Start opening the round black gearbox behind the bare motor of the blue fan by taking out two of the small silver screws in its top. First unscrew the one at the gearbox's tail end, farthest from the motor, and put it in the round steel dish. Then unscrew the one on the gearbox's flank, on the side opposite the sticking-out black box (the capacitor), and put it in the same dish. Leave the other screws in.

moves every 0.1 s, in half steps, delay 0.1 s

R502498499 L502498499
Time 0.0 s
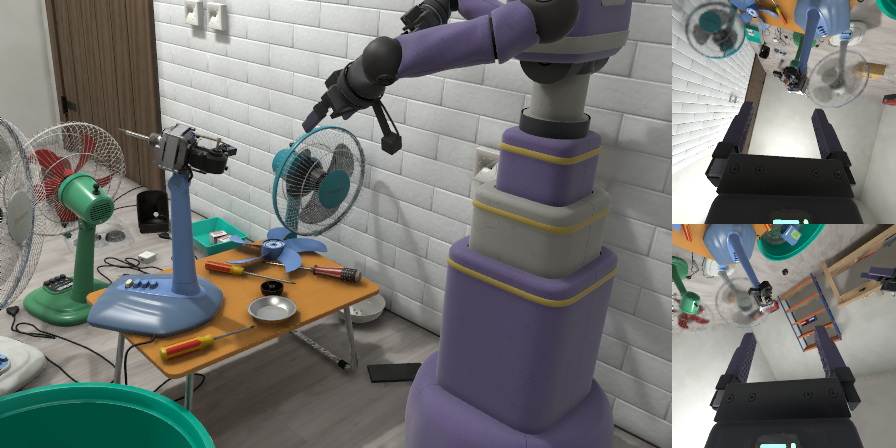C523 R532555609432557454533467412068e605538594 L496571518459563566422513438068e568522480

R501498497504498505500 L501498504506494498500
R498496494510496511500 L501498508515486493500
R494496494518494515500 L496498512525478487500
R489496491521494518500 L491498516533472485500
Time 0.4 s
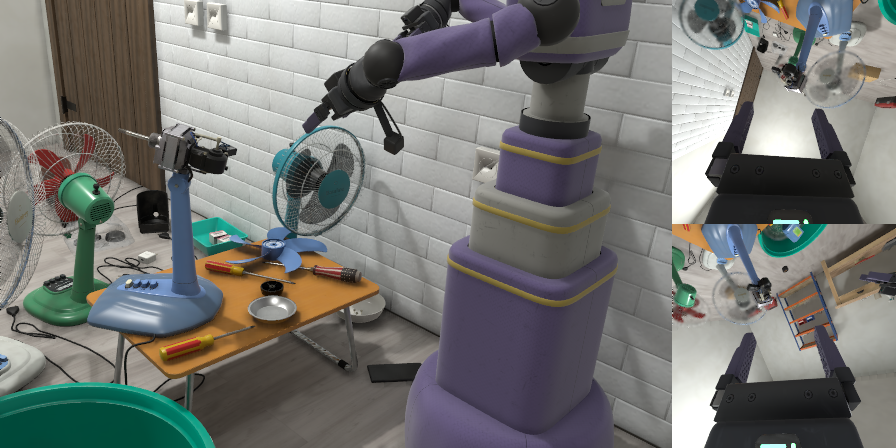C523 R531555608430556455536474411068e605538593 L496571519456559567428521434068e569523481

R486496490522492522500 L487500519538468481500
R484496491525490523500 L487502519539468478500
R482496491527490525500 L487502519539470477500
R482496491527492525500 L487500519539470477500
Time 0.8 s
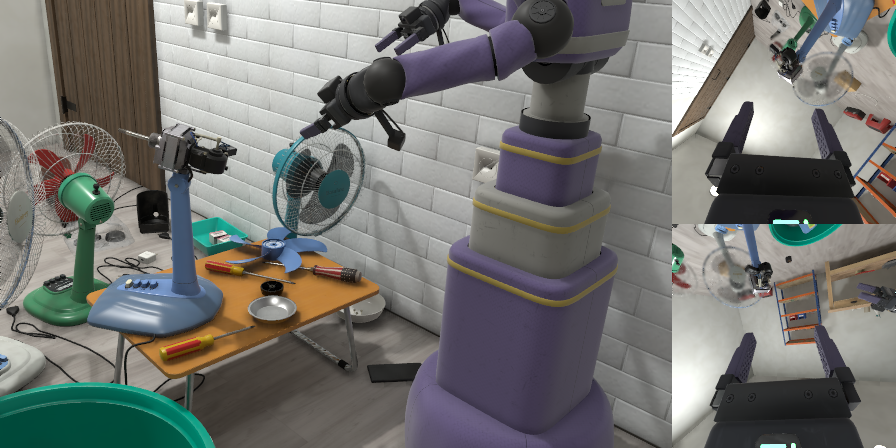C523 R527555606424552460545497411068e606539591 L493571523448547571450551430068e570528486

R482496489527492525500 L487500517539470477500
R484496489528490527500 L489502516538472475500
R484496489528490527500 L489502516537472473500
R484496491527490525477 L489504516537472473500
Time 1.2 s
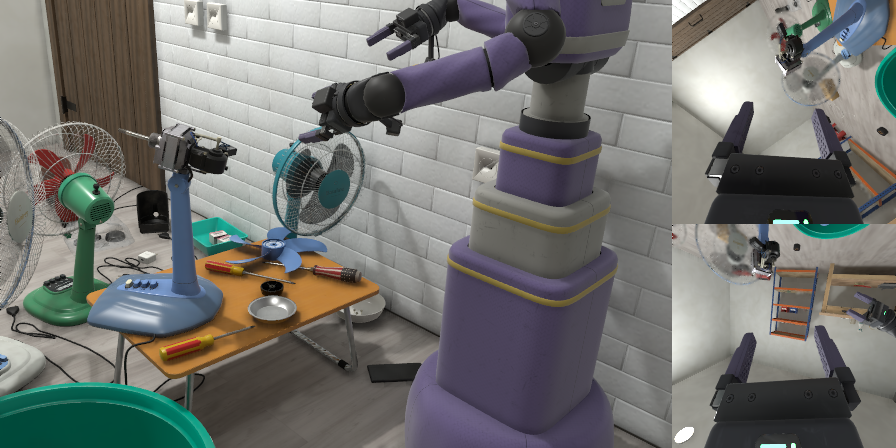C523 R522554603417544465549526417068e607540588 L489572527440536571478578442068e569532491

R484496489527490525500 L489504516537472473500
R484496489527492525500 L489502516537474473500
R484494489527492525500 L488504515537474473500
R484494489527490525500 L488504515539474470460
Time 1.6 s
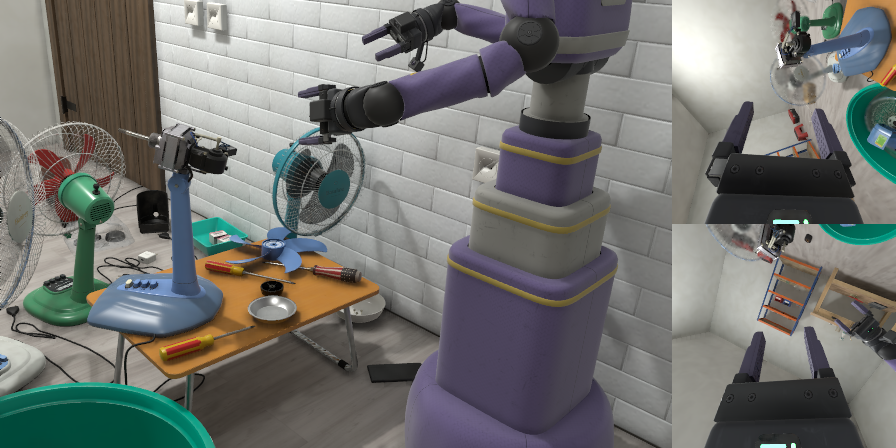C523 R518553601412535468547552429045e607540587 L486573531432530567507594466068e569534495

R484496489527490525500 L490504514539474470460
R484496489527490525500 L490506514537474471460
R484494489528490527500 L488506515537474471460
R484494489528490527500 L488506515537476471468
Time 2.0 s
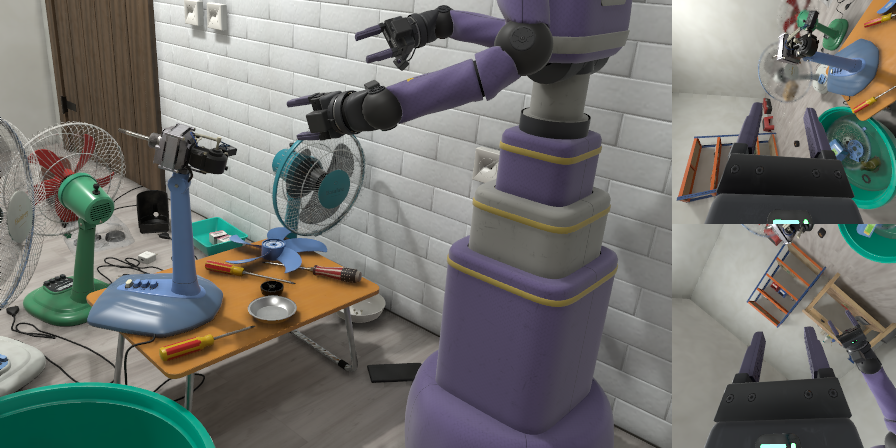C523 R513553598409525467540574446045e606540587 L483575534426527561534594499041e568536498

R485496488527490525500 L490506514536476469500
R485494488527490525500 L490508514538474468500
R485494488527490525500 L490508514538474468500
R485496488527490525500 L490508514536476469500
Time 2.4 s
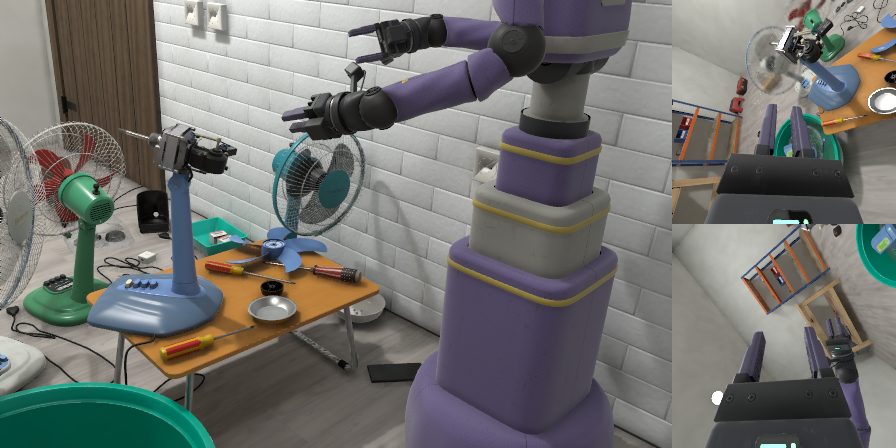C523 R509552596408514464527590466045e603539587 L480577538421529554552579534016e566537500

R485494488527492523500 L490508514536476469500
R487496487524492521500 L492508513535474467500
R488496489522492520500 L492510515533474468500
R491496491521494518500 L492510515533474468500
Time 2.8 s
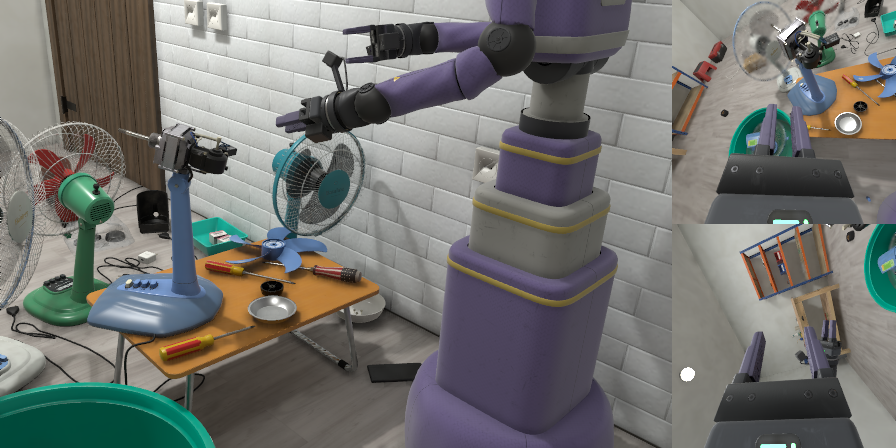C523 R505551593409505460512598485045e599537588 L477579541419535547558551563016e562536499

R493496492518494517500 L492510513533472468500
R493496492515494514500 L492510513533472468500
R496496495511496509500 L492510515533472468500
L492512515532470468500e469498508
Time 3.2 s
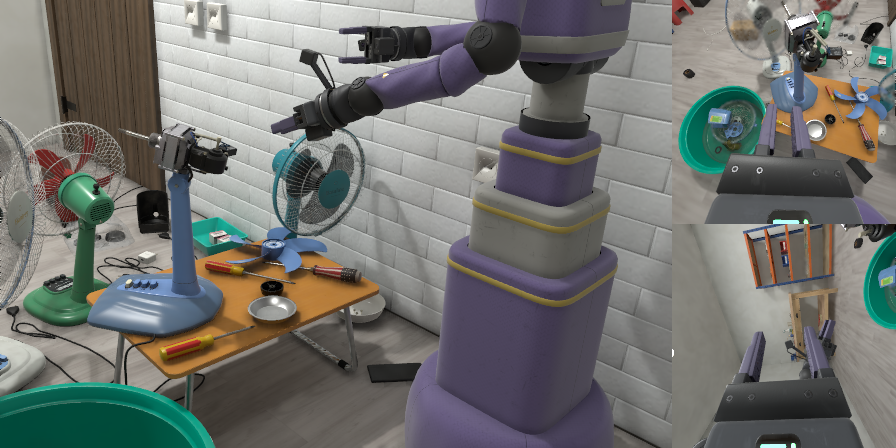C523 R503551591410500456501600499045e594535589 L475582544419544540551517584016e557536499

L492512515530468469500e470500512
L492510515529468467500e473502515
L494512515529468467500e475504521
L495512516529468467500
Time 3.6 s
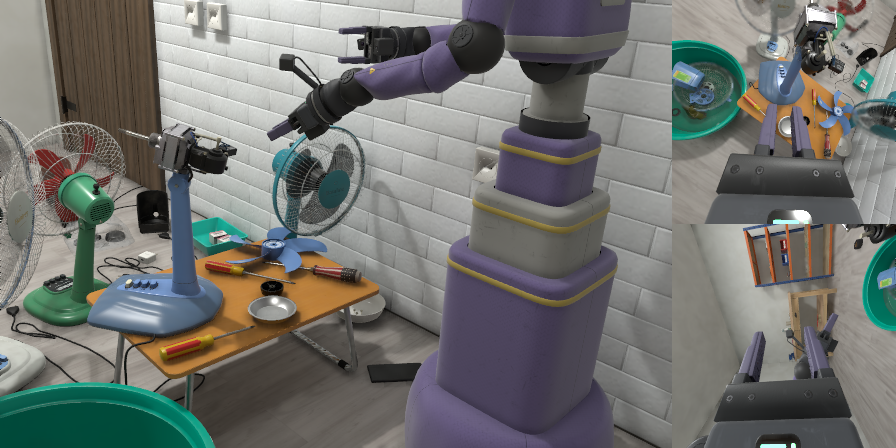C523 R503551591410500456500600500045e594535589 L472585548423556532528485595016e552536502

L495512516527466468500
L497512516525464468500
L496510514523464469500
L496510514521462470500
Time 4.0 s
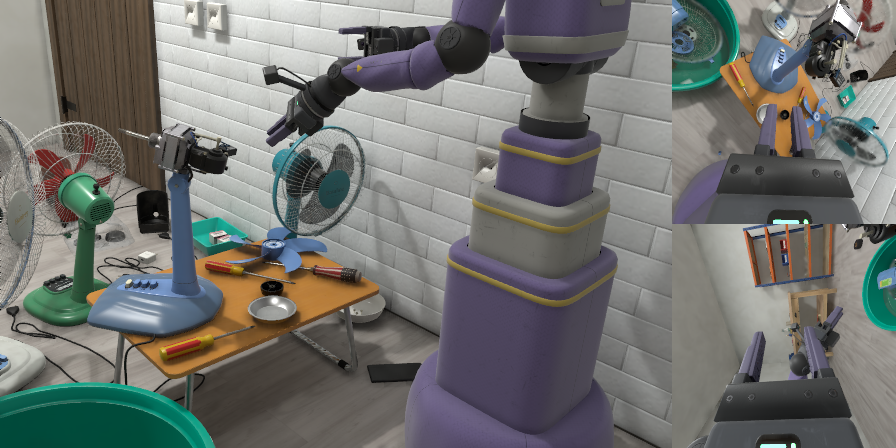C523 R503551591410500456500600500045e594535589 L471589551431568525495462592016e548538508

L496510514518462471500
L499510515516466473500
L499508511514470478500
L499506509511474482500
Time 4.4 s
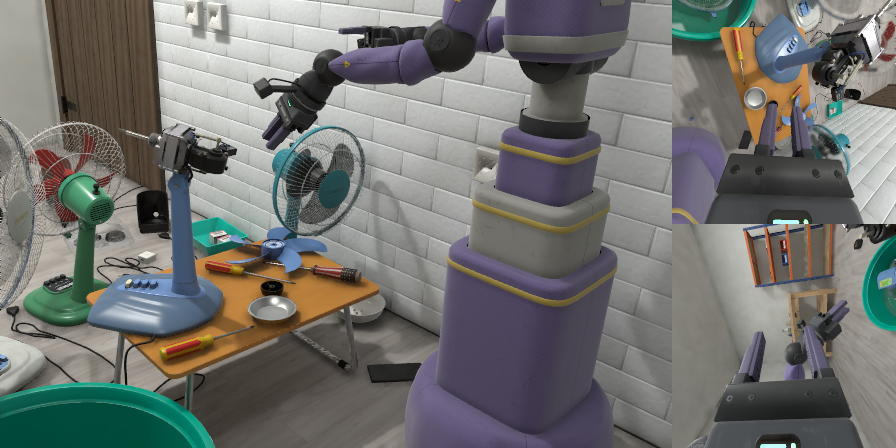C523 R503551591410500456500600500045e594535589 L470591555441579517462454581016e545539518

L500502506506482487500
hold
hold
L504498499
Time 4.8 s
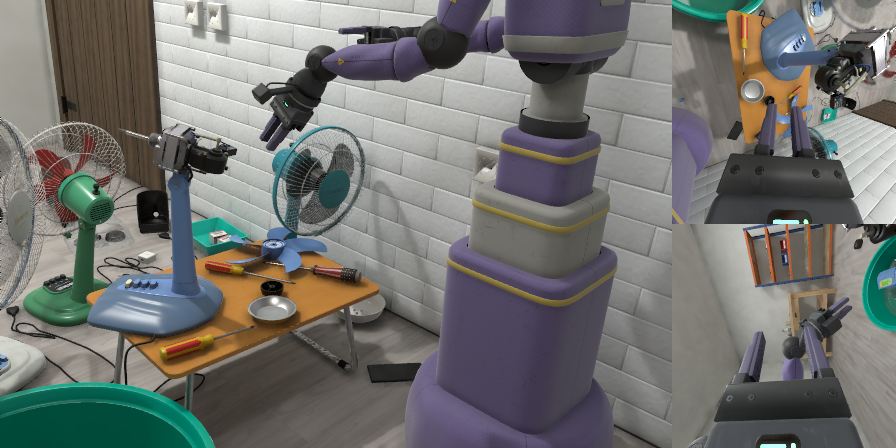C523 R503551591410500456500600500045e594535589 L469592556446583514450455574016e543538523

hold
hold
R506496498 L504496499
hold
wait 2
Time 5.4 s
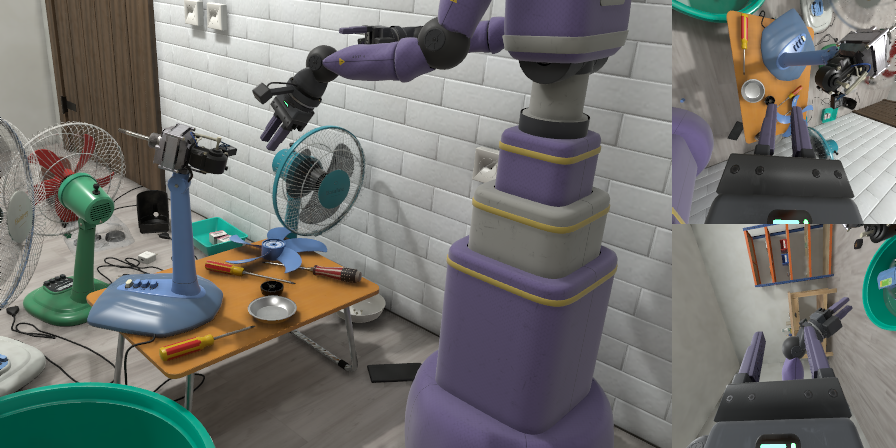C523 R503551591410500456500600500045e595535588 L469592555446583514451455574016e543539522

hold
R504502501 L504502499
R504510501e495510504 L504510499e496512499
R502520499e495522504 L504520501e496522499
R502528499e495530504 L502526499e496532501
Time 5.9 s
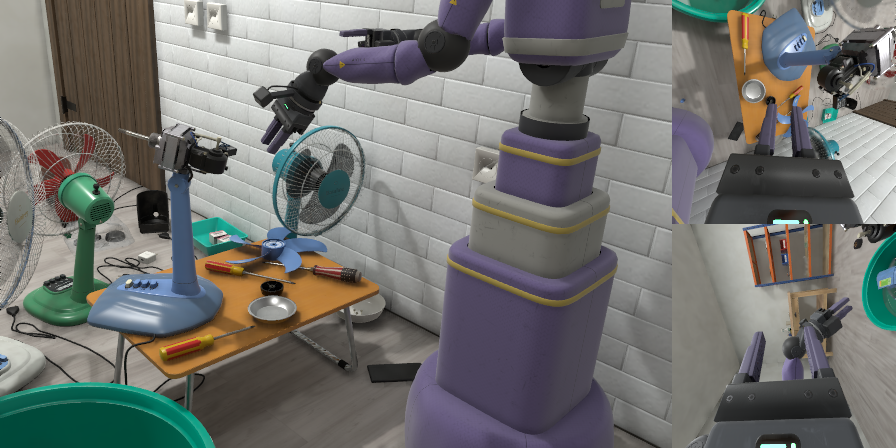C523 R503553591410500456500600500045e595536588 L470594555446583514451455574016e543539522

R504532501e497536503 L502532499e497536503
R504540501e495540504 L502540499e495540504
R504548499e493540504 L502548499e494540506
R502546499e493538504 L502548499e494540506
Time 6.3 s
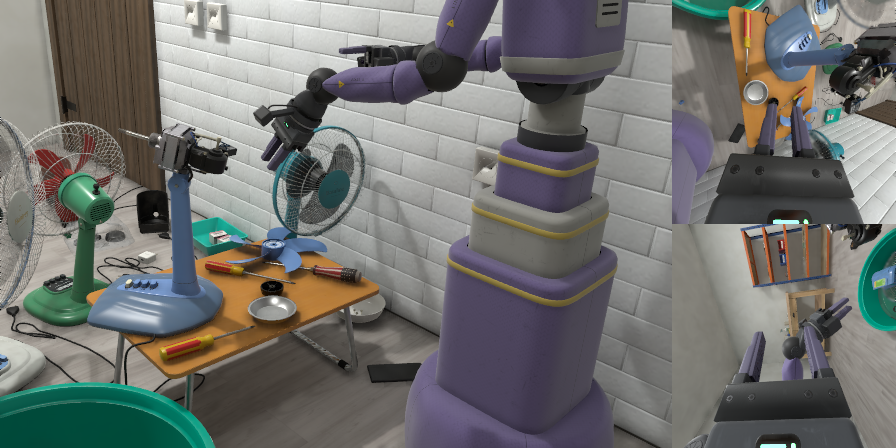C523 R503562591410500456500600500045e595544589 L470603555446583514451455574016e543547522

R502540499e494540502 L504540499e497540503
R504536499e496542501 L504536499e497540503
R504536499e497540503 L503536501e497540503
R504538499e497540503 L503538501e495540504
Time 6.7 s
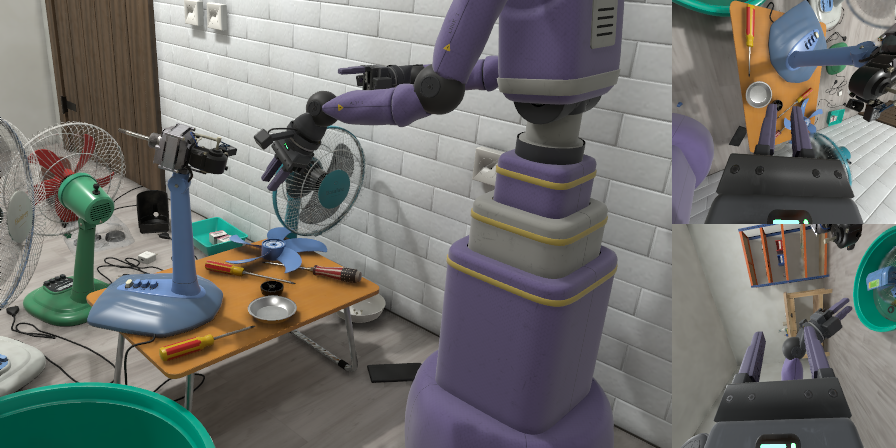C523 R503572591410500456500600500045e594554589 L470613555446583514451455574016e543557522

R503536501e497540503 L502536499e497540503
R503538501e497540503 L502538499e497540503
R504538499e497542503 L504536499e496540501
R504536499e499542503 L502534499e496540501
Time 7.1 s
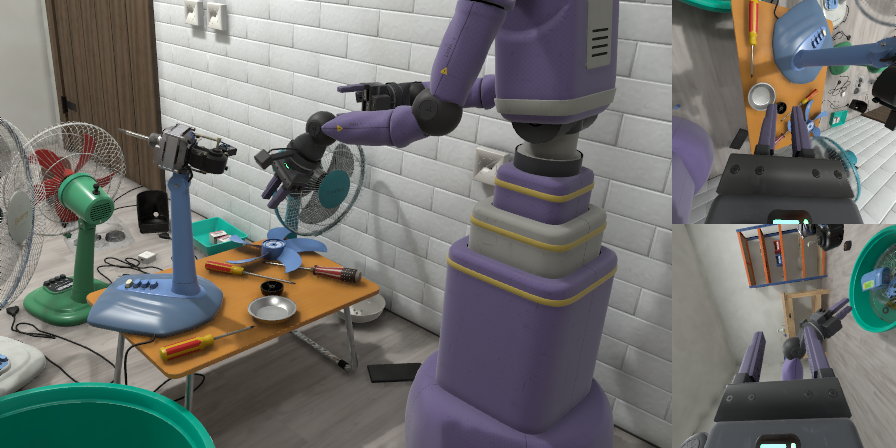C523 R503581591410500456500600500045e594563589 L470622555446583514451455574016e543566522

R504538499e497542503 L502538499e495540504
R502538499e497540503 L502538499e495540504
R503536501e497540503 L502536499e497540503
R503534501e497542503 L502534499e497540503
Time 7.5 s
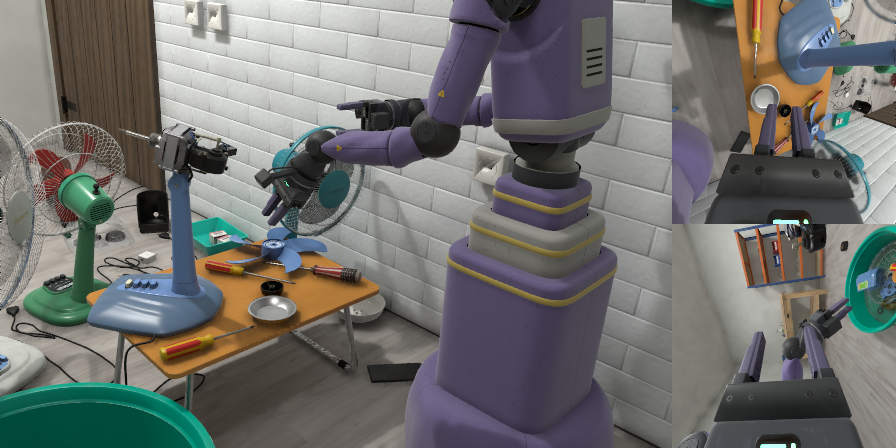C523 R503590591410500456500600500045e595573589 L470631555446583514451455574016e543575522

R504538499e497542503 L503538501e495540504
R504538499e497542503 L503538501e495540504
R502534499e497542503 L502534499e496540501
R502536499e497542503 L502536499e497540503
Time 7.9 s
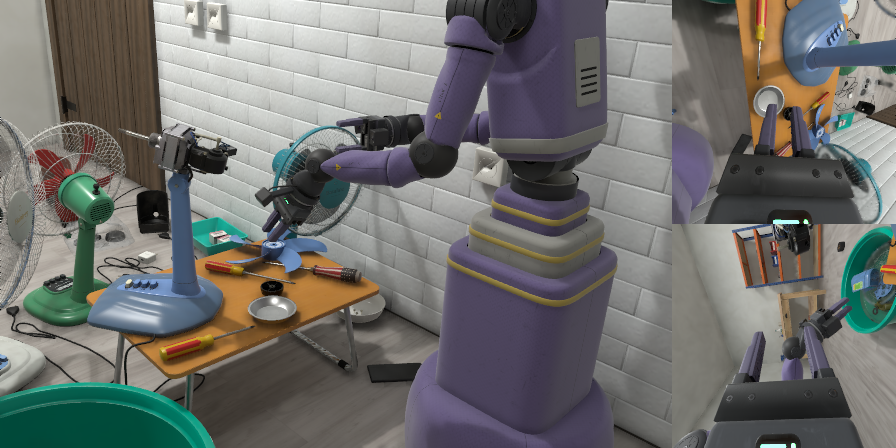C523 R503598591410500456500600500045e595583589 L470640555446583514451455574016e543584522

R502538499e497542503 L502538499e495540504
R503538501e497542503 L502538499e495540504
R503538501e497542503 L502538499e497540503
R504536499e497542503 L502536499500500500500e497540503
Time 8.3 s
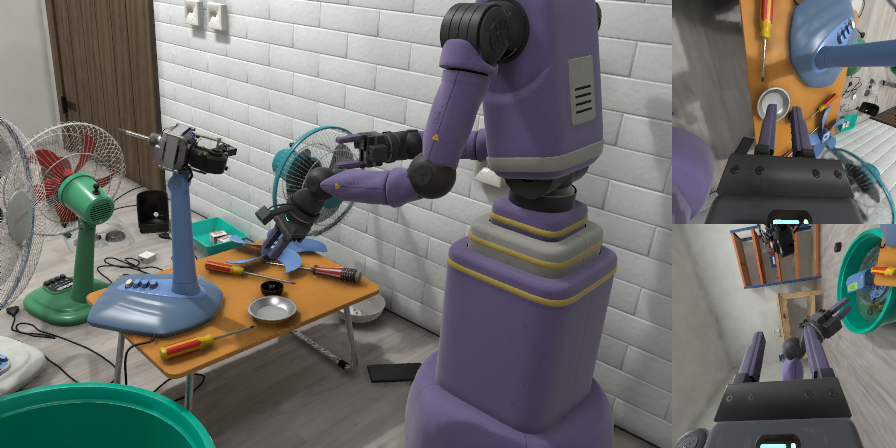C523 R503607591410500456500600500045e595592589 L470649555446583514451455574016e543593522

R504536499e496542501 L502536499e497540503
R502536499e496542501 L502536499e496540501
R502536499e497542503 L503536501e496540501
R503534501e497542503 L503534501e497540503
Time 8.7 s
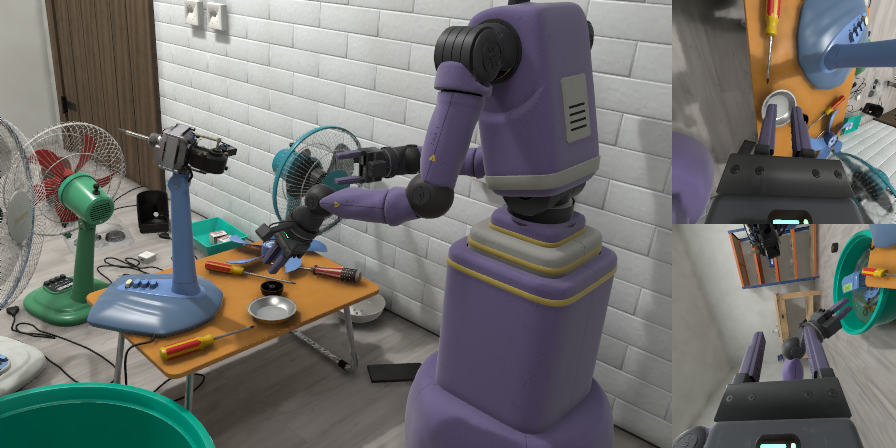C523 R503616591410500456500600500045e596602589 L470657555446583514450455574016e543602522

R502534499e497542503 L500534500e497540503
R502532499e499542503 L500532500e496540501
R502524499e499542503 L500524500e497540499
R502516499e499530503 L500516500e497528499
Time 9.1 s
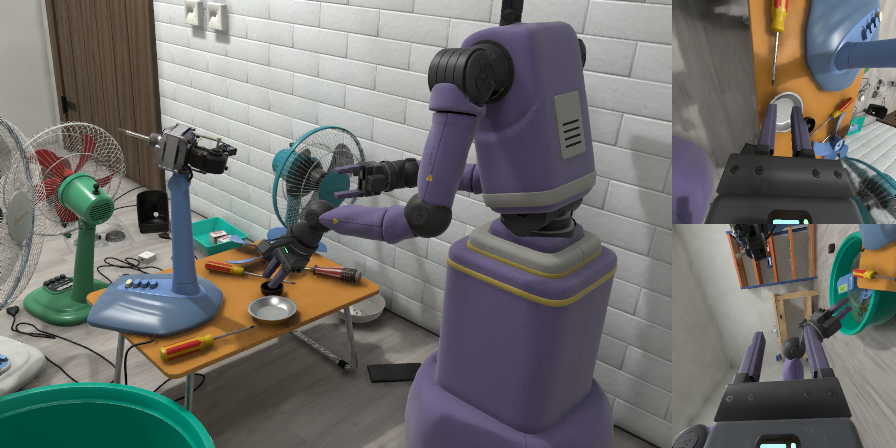C523 R503624591410500456500600500045e596611589 L470665555446583514450455574016e543611521

R502508499e497514503 L502508499e496514501
L502502499501500502500
hold
hold
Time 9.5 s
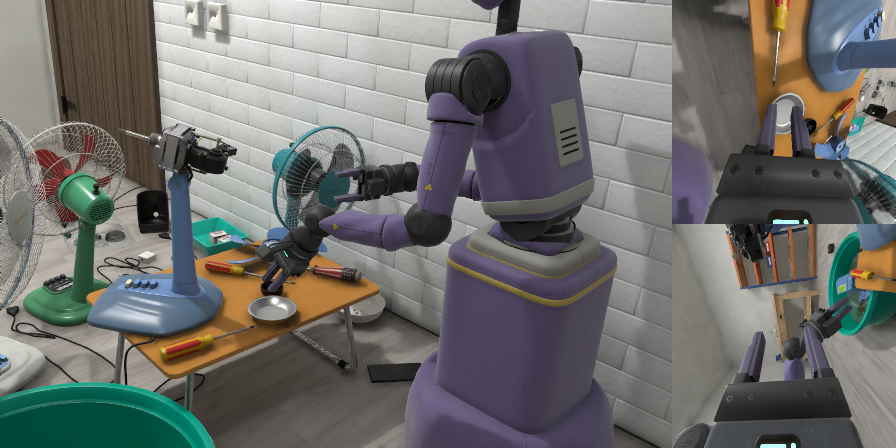C523 R503625591410500456500600500045e596616589 L470667555445582515451454574016e543615521

hold
R503502501 L502502499
R502512499e497512503 L502512499e495512504
R502526499e496528501 L504524499e496526501
R502534499e496538501 L502532499499500498500e496536501
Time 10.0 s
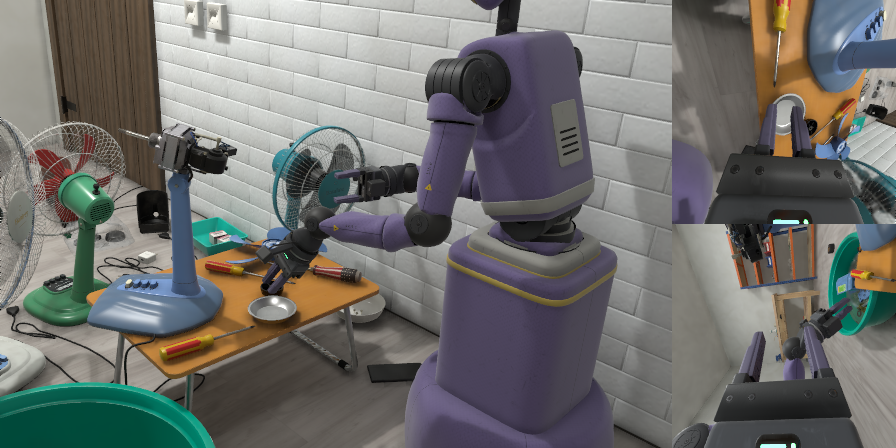C523 R503627591410500456500600500045e596617589 L470668555445582514451454574016e543616521

R502532499e497538503 L502532499e495536504
R503524501e502532512 L501524502e497530503
R503510501e504520520 L501512502501500502500e497516503
hold
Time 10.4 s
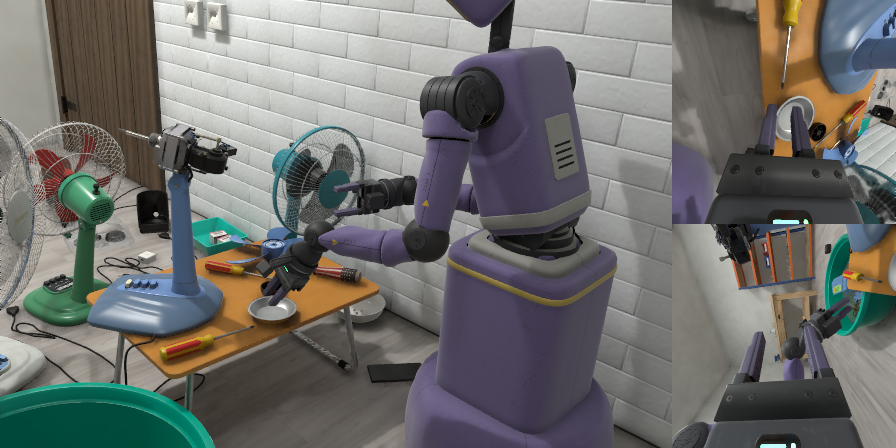C523 R503634591410500456500600500045e597625590 L470675555446583514450455574016e543624521

L500498500
hold
hold
L502498499
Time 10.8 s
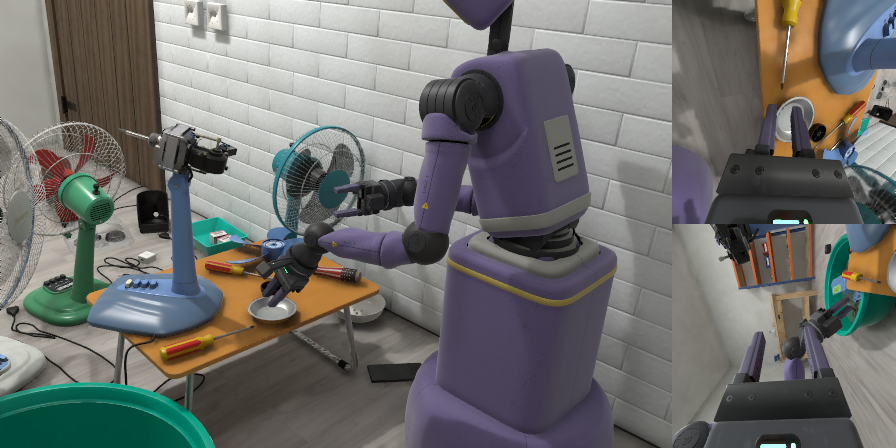C523 R503634591410500456500600500045e597626591 L470676555446583514450455574016e543624521

R502502499 L502500499
R502506499e497506503 L502506499e499506503
R502506499e497508503 L502506499e499510503
R502500499
hold
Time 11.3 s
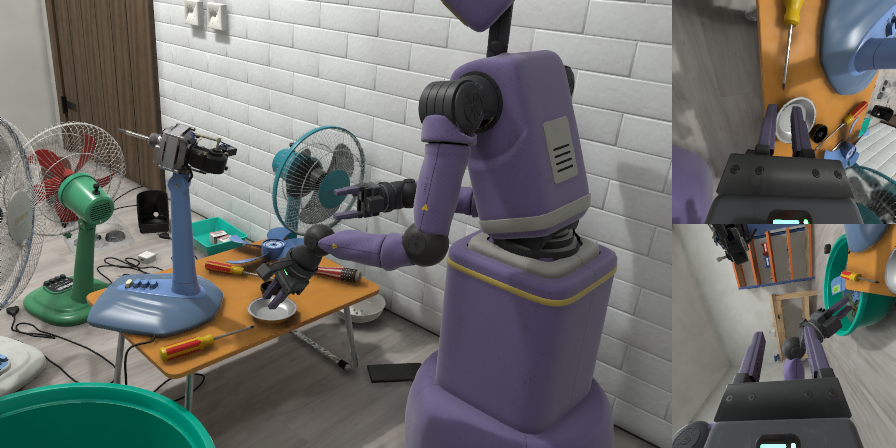C523 R503636591410500456500600500045e597627591 L470677555446583514450455574016e543625521

hold
L487512498501500502497
L470526498
L460536499
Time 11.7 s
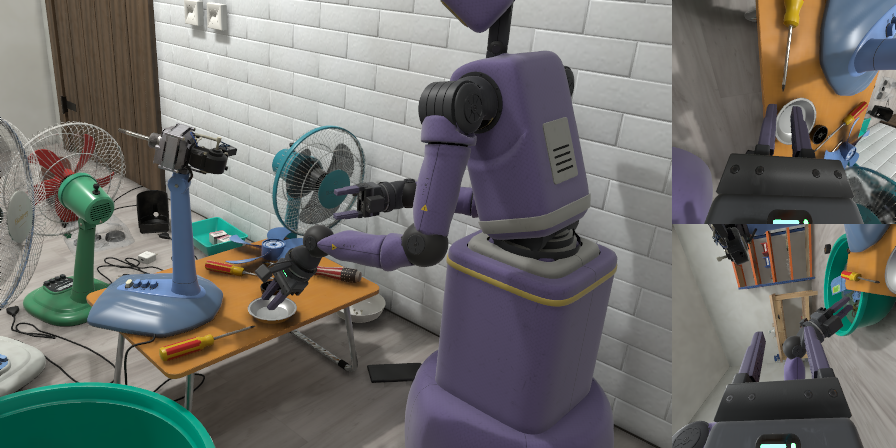C523 R503635591410500456500600500045e597627591 L468678555445582514451454574016e542625521

L455542498
L457540498
L462536500
L472532503
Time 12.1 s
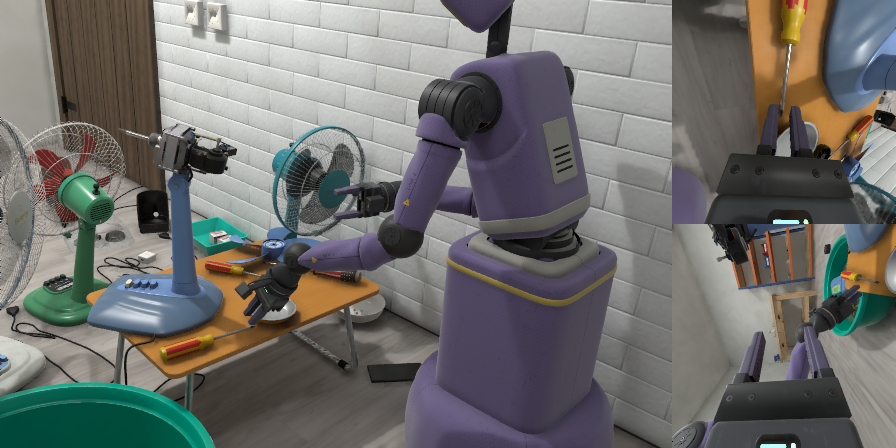C523 R503635591410500456500600500045e597627591 L458688555445582515451454574013e531624528

L480528504
L487520504
L490512501498500501500
hold
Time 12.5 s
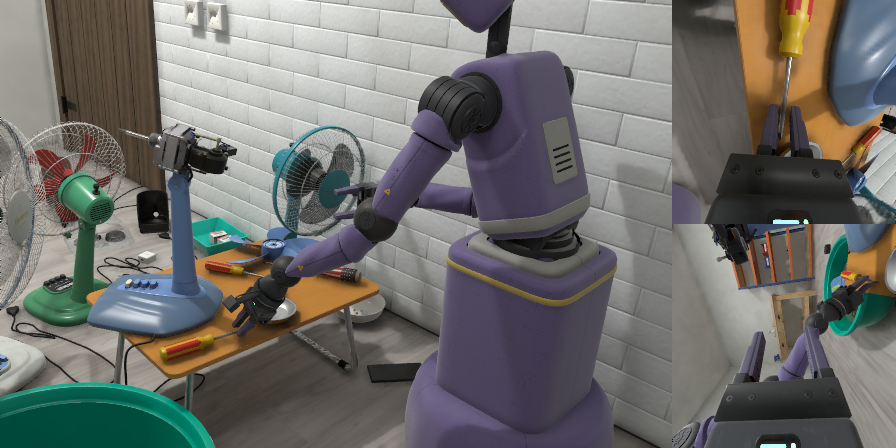C523 R503635591410500456500600500045e598627591 L453695556445582515451454574013e521620536

hold
hold
hold
L504494499500500500487
hold
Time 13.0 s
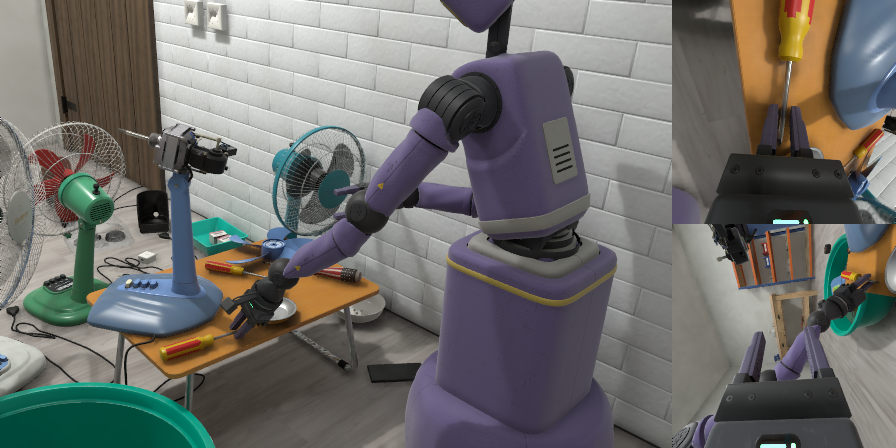C523 R503635591410500456500600500045e598627591 L452696556445582514451454574013e518618539

hold
hold
hold
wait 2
R493498517 L508476499
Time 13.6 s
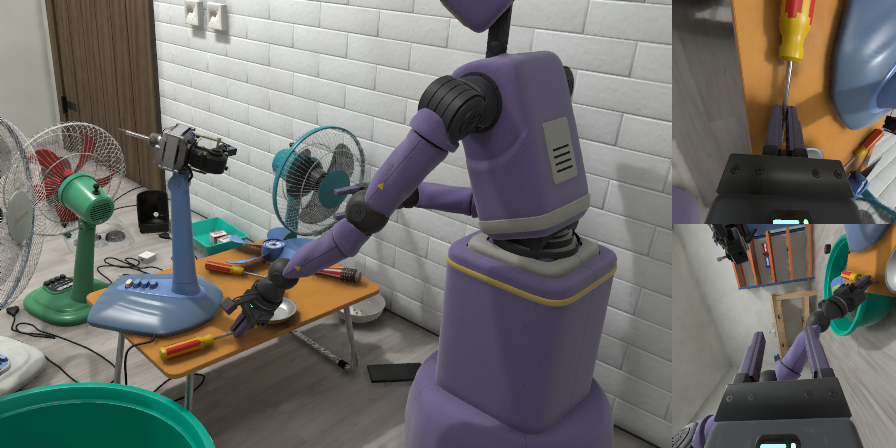C523 R503635591410500456500600500045e598627591 L452696556445582514451455574005e518618539

R486500534 L511456496
R480500542 L517444494501502502500
R475498551501500502500 L522432497501506502500
R474498555 L528430501498514501500
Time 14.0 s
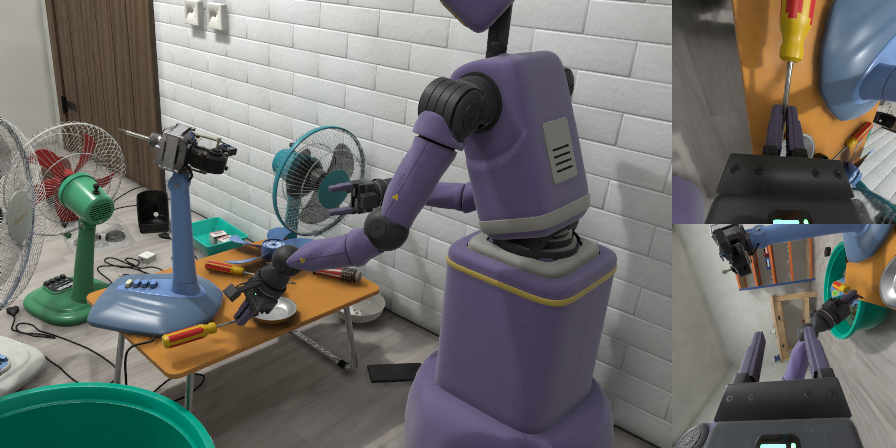C523 R499636599410500455500600500045e593626596 L455686555445582515452454575005e526622530

R475500557 L531442511496524501500
R475500553 L534456520497532503500e507490458
R480498542 L535464524498536501500
R486498528 L535466524496536501500
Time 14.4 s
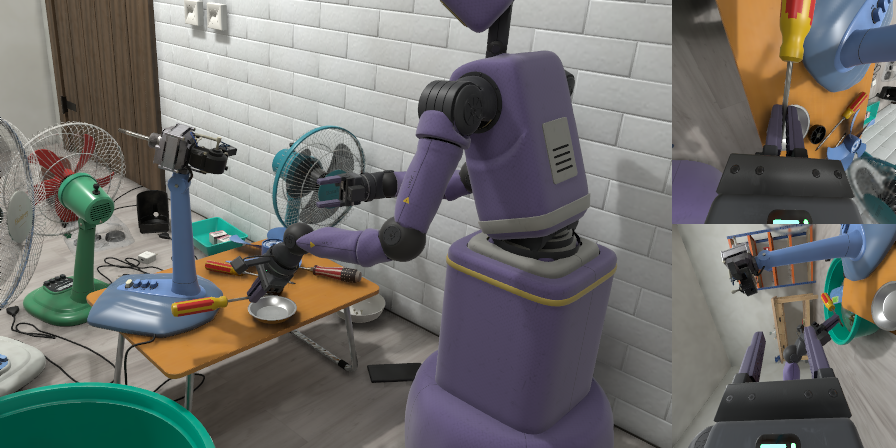C523 R493636611411499455499600500045e584621605 L462675558448582523468456584005e532622519

R496498512 L535466524496536501500
L535466524496536501500
L535466524496536501500
L535466524496536501500
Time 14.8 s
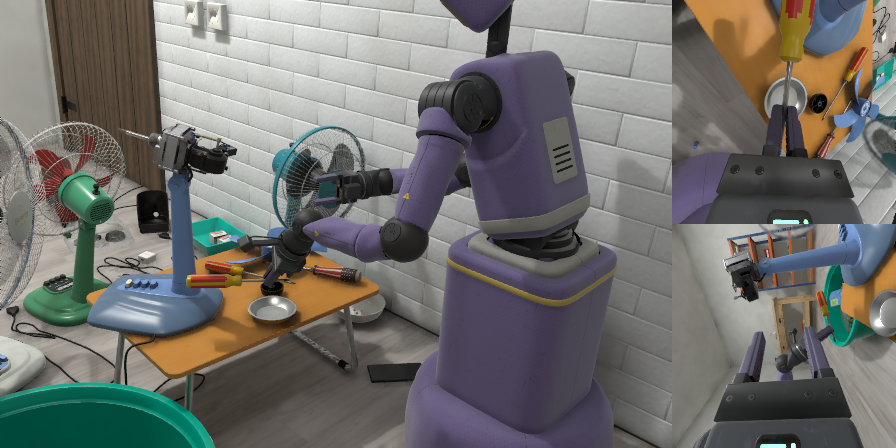C523 R492636614410499455499600500045e581618608 L469667563456583534492458591005e532619511

L537466523496536501500
L537464523498536501500
L537466521498536501500
L535466524496536501500
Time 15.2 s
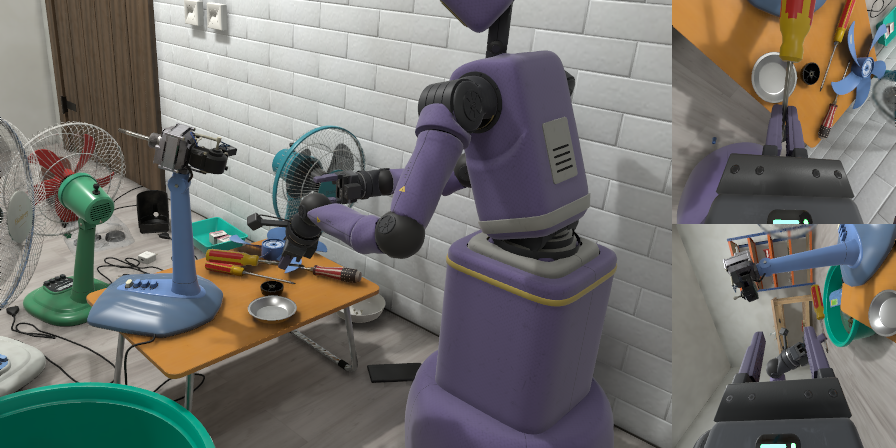C523 R492636614410499456499600500045e581618608 L477660569466584543517461590005e530614505

L534466527496536501500
L530466528496536501500
L526466533497536503500
L523466539498536501500
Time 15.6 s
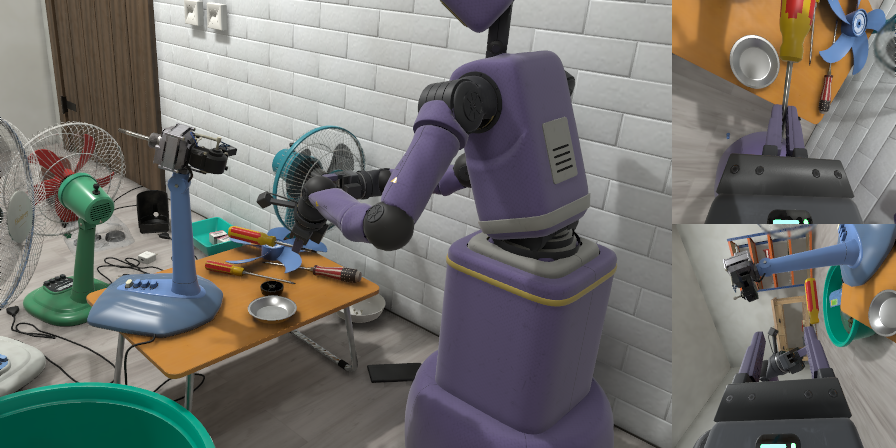C523 R492636614410500456499600500045e581618608 L484653575478585548542464583005e524610503

L520466542498536501500
L517466543497536503500
L517466543497534503500
L517466543498534501500
